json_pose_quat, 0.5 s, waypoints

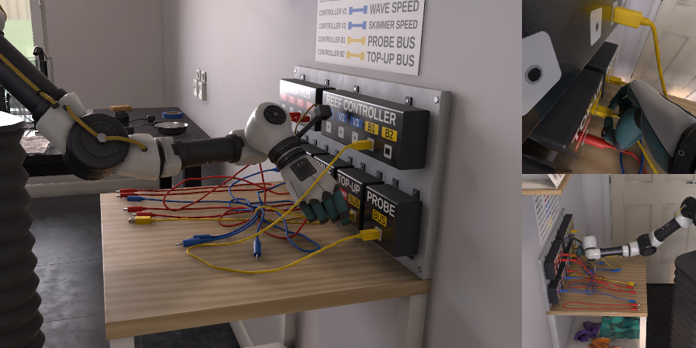R 486 -636 45, 40 -27 -87, -50 -87 4, 3, tips 16 34 106, 18 59 109, 6 45 63, -10 43 56, -22 42 51. Base. Camera -252 -1156 373, 69 68 -26, 70 -71 1
{"arm": {"position": [0.486, -0.636, 0.045], "rotation": [0.081, 0.936, -0.247, 0.237], "gripper": 0.003, "thumb": [0.016, 0.034, 0.106], "index": [0.018, 0.059, 0.109], "middle": [0.006, 0.045, 0.063], "ring": [-0.010, 0.043, 0.056], "little": [-0.022, 0.042, 0.051]}, "base": [0.000, 0.000, 0.000]}

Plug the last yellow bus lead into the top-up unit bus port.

{"arm": {"position": [0.486, -0.637, 0.044], "rotation": [0.081, 0.937, -0.247, 0.235], "gripper": 0.017, "thumb": [0.017, 0.024, 0.107], "index": [0.017, 0.068, 0.108], "middle": [0.006, 0.044, 0.069], "ring": [-0.010, 0.041, 0.060], "little": [-0.022, 0.041, 0.054]}}
